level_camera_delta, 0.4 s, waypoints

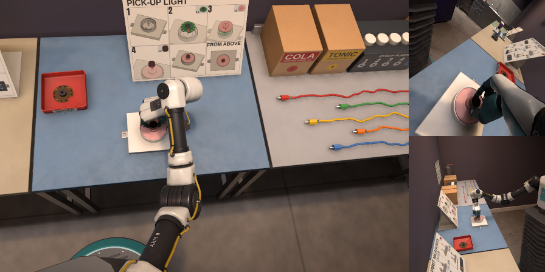R -55 1005 428, 0 100 0, -99 0 -15, 11, tips 15 28 124, 15 64 125, 6 44 71, -10 40 63, -21 39 57. Base. Camera 1075, 11 92 36, 99 -12 0

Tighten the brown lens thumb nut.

R501500500500578499489t501516496i502485495m500500496r500500495l500501497 B500500500
